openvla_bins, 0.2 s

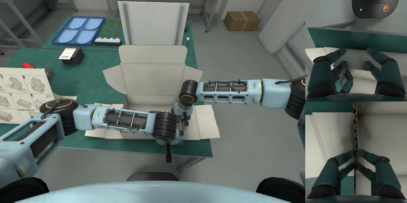R 137 83 674, 0 54 84, -100 0 0, 0, tips 18 -4 129, 19 11 130, -19 5 128, -19 -9 130. L 73 165 569, 17 43 89, -98 7 16, 43, tips 19 30 131, 19 -29 131, -19 -30 131, -19 30 131. Base. Head 0 57. Camera 659, 0 -54 -84

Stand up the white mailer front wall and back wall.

128 128 128 128 128 128 0 128 132 125 128 128 128 128 127 127 128 128 128 128 128 128 128 128 128 99 128 128 128 128 128 128 128 128 128 128 128 128 128 128 128 128 128
